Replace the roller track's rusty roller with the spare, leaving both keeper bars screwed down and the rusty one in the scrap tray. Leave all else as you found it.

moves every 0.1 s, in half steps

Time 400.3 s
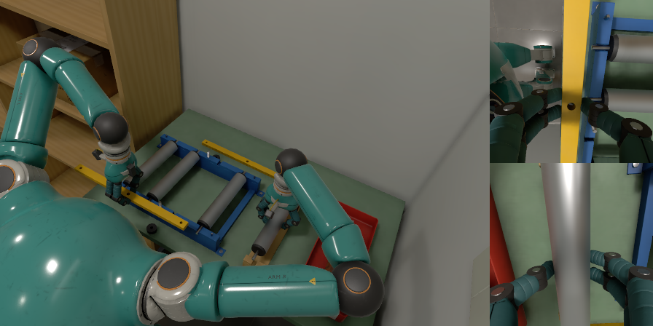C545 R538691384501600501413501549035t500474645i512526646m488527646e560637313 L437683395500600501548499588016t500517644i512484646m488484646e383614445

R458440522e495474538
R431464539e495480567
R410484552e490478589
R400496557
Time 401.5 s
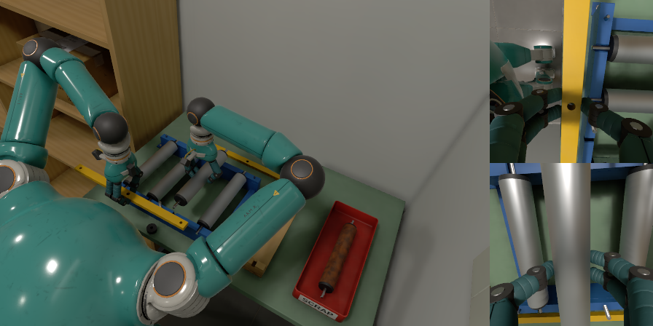C545 R484685416502600500413501549035t500474645i512526646m488527646e540627368 L437683395500600501548499588016t500517644i512484646m488484646e383614445

R486532510
R496520501i500482495
hold
R500498500
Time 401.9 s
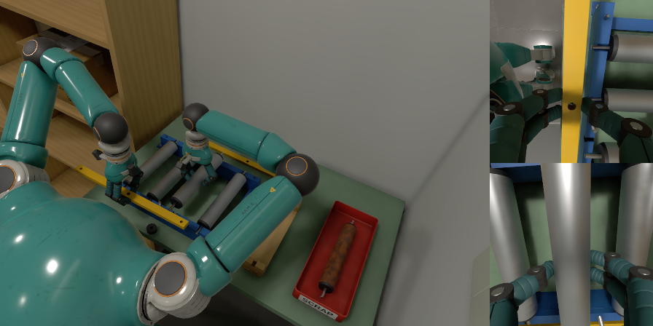C545 R482690417501600501413501549035t500474645i512527646m488527646e539629370 L437683395500600501548499588016t500517645i512484646m488485645e383614445

hold
R502500500
R501514498
R501530498
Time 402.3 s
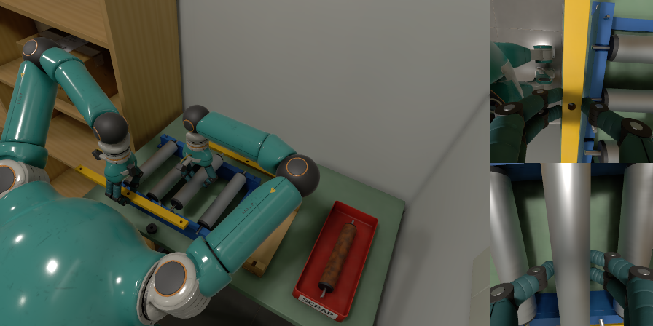C545 R482693417501600501413500549035t500474645i512527646m488527646e539630370 L437683395501600501548499588016t500517645i512484646m488485645e383614445

R500534498
R500532500t500516495i500486496m500486496
R500526500t500506499i500495499m500495499
R500518500t500499500i500501500m500501500
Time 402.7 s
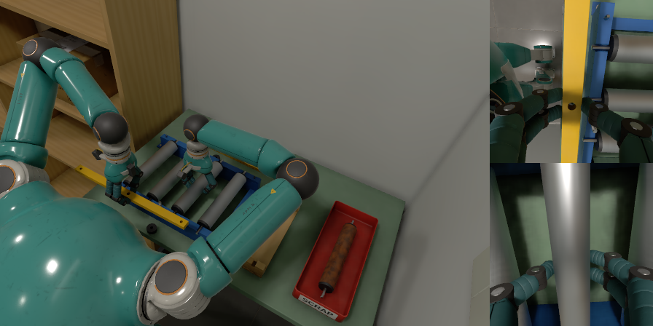C545 R482699417501600501413501549037t500473645i512527647m488527646e540634371 L437683395501600501548499588016t500517645i512484646m488485645e383614445

R500508500t500498500i500502500m500502500
Rt500497500i500503500m500503500
Rt500497500i500504500m500504500
Rt500494500i500505500m500505500
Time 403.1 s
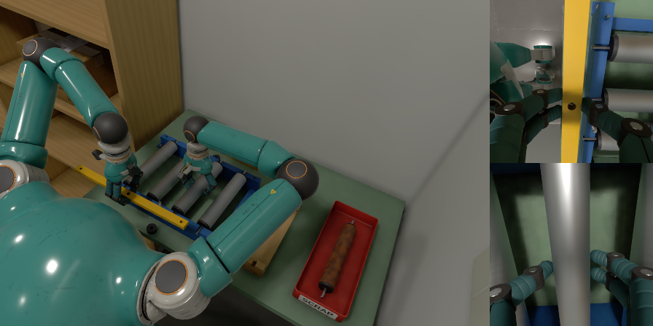C545 R482700417501600501413500549043t500470645i512530647m488530646e540634372 L437683395501600501548499588016t500517645i512484646m488485645e383614445

hold
Rt500496500i500503500 Lm500521490
hold
R500486500m500501500
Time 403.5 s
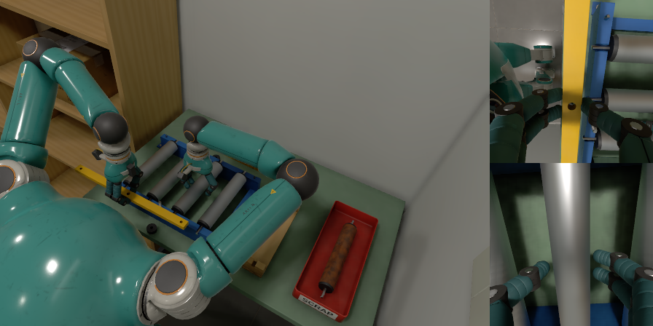C545 R482700417501600501413501549052t500465645i512534647m488534646e540634372 L437683395500600501548499588016t500517645i512484646m488485645e383614445

R500466500
R500448500e493466489
R503438503500504500500t500503500i500497500m500497500e491464490
R517448519500520500500t500505500i500495500m500495500
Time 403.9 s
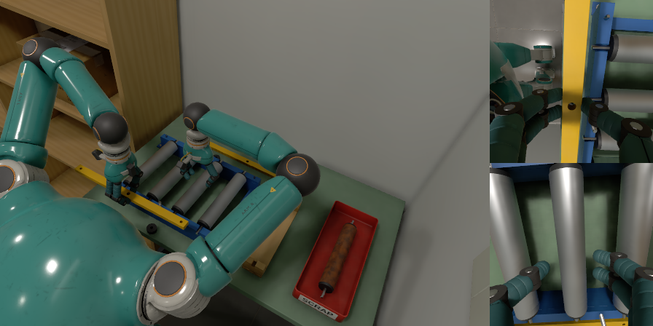C545 R483688418501600501414500552049t500466645i512533647m488533646e539628370 L437683395501600501548499588016t500517645i512484646m488485645e383614445

R533468535500538500500
R547486550500554500500t500505500i500495500m500495500
R558496560500564500500t500500501i500499500m500499500
R561502566500568500500t500507499i500495499m500495499
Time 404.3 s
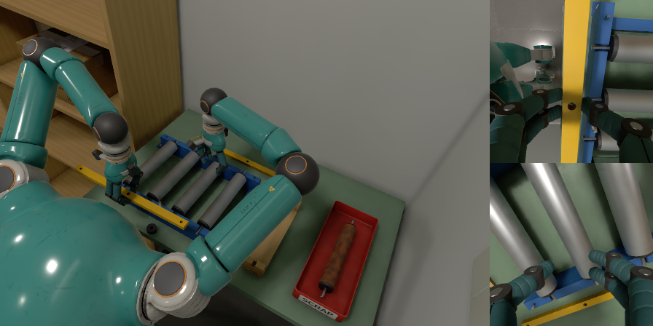C545 R494685429501600500444500583041t500470646i512529647m488528646e539628370 L437683395500600501548499588016t500517645i512484646m488485645e383614445

R559502566500570500500t500502500i500497500m500498500e487500513
R561502566502572500500t500507498i500495499m500495499
R558500564502570500500t500499500i500500501m500500501
R561502566500570500500
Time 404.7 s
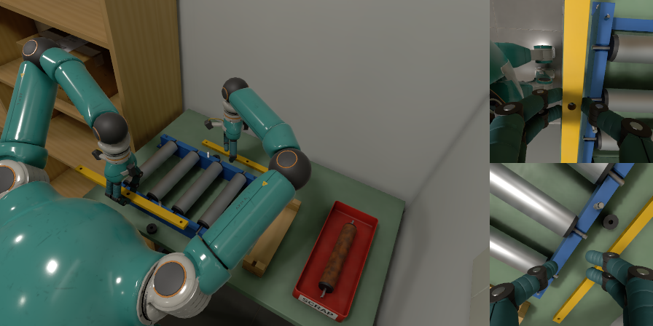C545 R505685442501600500488500599032t500475644i512525646m488525646e535629374 L437683395500600501548499588016t500517645i512484646m488485645e383614445

R560504564500568500500
R556508561502564500500e469510532
R550514556502560500500
R539534542502546500500
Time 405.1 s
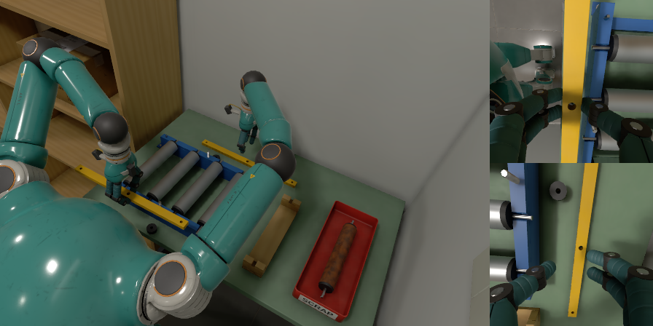C545 R519688456500600500541500591036t500473645i512526647m488527647e528633382 L437683395501600501548499588016t500517645i512484646m488485645e383614445

R527558526500528500500
R513556513500512498500
R505544503501504498500
R498524500
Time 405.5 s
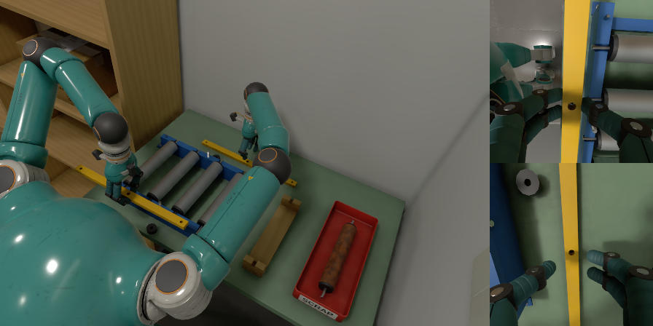C545 R521699459501600500549500587036t500473645i512526647m488527647e528640385 L437683395501600501548499588016t500517645i512484646m488485645e383614445

R500508500
hold
hold
R500516500
R500534500500502500500
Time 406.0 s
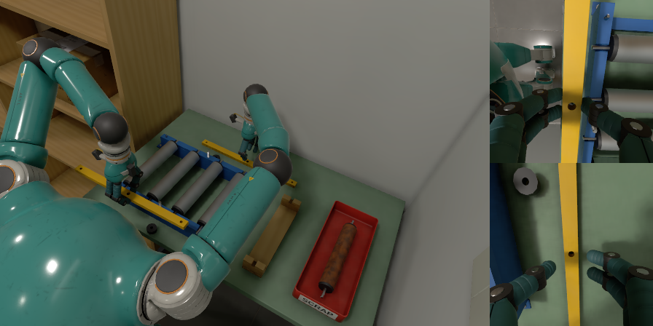C545 R521701459501600500549499587036t500473645i512526647m488527647e528641385 L437683395501600501548499588016t500517645i512484646m488485645e383614445

R500540500
R500538500t500503501i500495500m500495500
R498532500t500511501i500488500m500488500e500508500
R498524500t500511500
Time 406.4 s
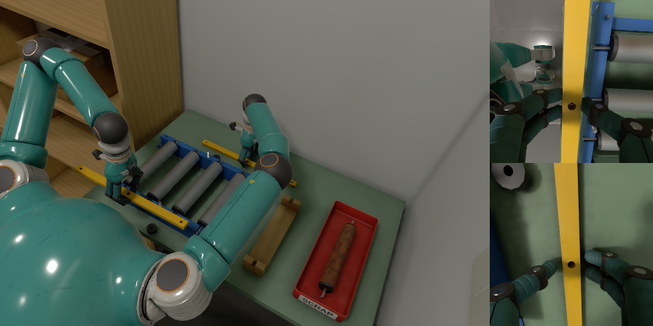C545 R521709459501600500550500587028t500476646i512522647m488522647e529644385 L437683395500600501548499588016t500517645i512484646m488485645e383614445

Rt500508498i500493498m500493498
R500508500t500516493i500486495m500487495
Rt500518492i500485494m500486494
Rt500521490i500482493m500483493
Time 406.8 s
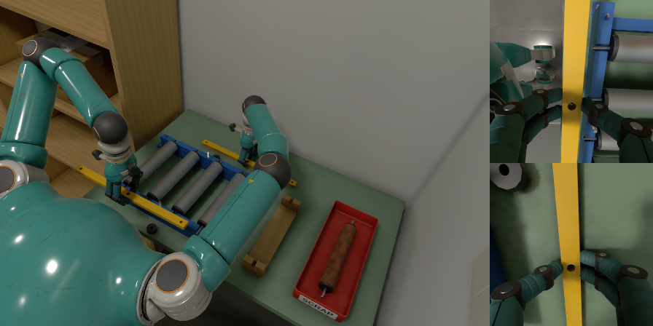C545 R521710459501600500550499587017t500482645i512516646m488516646e529644385 L437683394501600501548499588016t500517645i512484646m488485645e383614445

R501504498t500524488i500480492m500480492
R501492498t500525488
R500476498i500479491
R500442500
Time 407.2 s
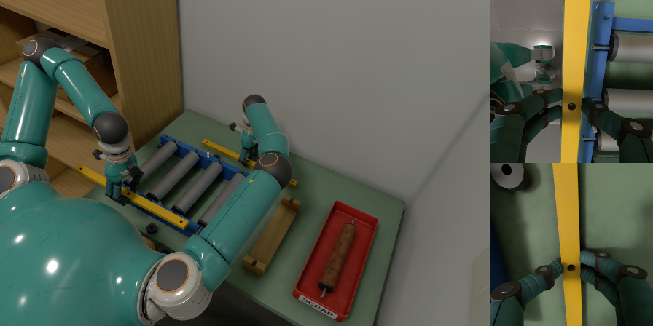C545 R521708459501600500550500587016t500483644i512516646m488516646e529643385 L437683395500600501548499588016t500517645i512484646m488485645e383614445

R498414500t500524488i500480491 L502498500
R487404499 L511502495
R473416498 L525506492
R445442495e478462501 L536506489t500475488m500520491
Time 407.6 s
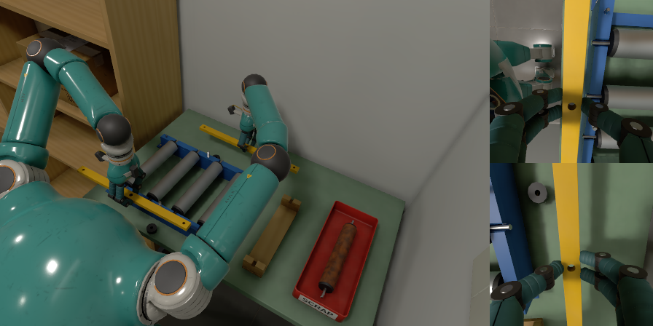C545 R518690459501600500550499587016t500483644i512516646m488516646e526636385 L439684394500600501548499588016t500517645i512484646m488485645e387614445

R418470493t500523489i500480492e476468504 L542508488
R401490491e475480508 L544508485500500498500
R397498490e474490512 L544510485
R418500491500498502500e478490509 L538508489
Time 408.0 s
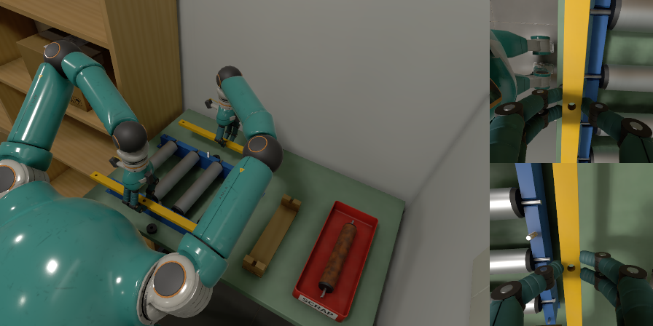C545 R498686457501600500550499587016t500483644i512516646m488516646e520631386 L449686391501600501548499588016t500517645i512484646m488485645e397614444

R445498495 L531504491
R475498498 L517502494
hold
hold
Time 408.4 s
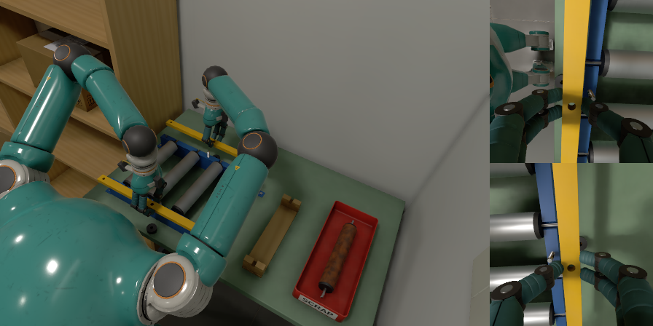C545 R491686456501600500549499587016t500483644i512516646m488516646e518630387 L453687390501600500548499588016t500517645i512484646m488485645e402615442

Rt500522490i500481492m500482492
R500498498 L500498502
R493498487 L507498513
R486498477 L514498523
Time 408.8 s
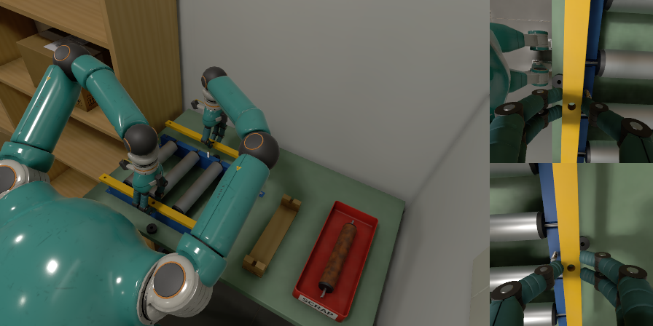C545 R490686454500600500549499587016t500483645i512516646m488516646e519629387 L454687392501600500548499588016t500517645i512484646m488485645e402615443

R483498471 L515498527
R484500475 L514500523
R490502484 L510504514
R496506493 L503510505
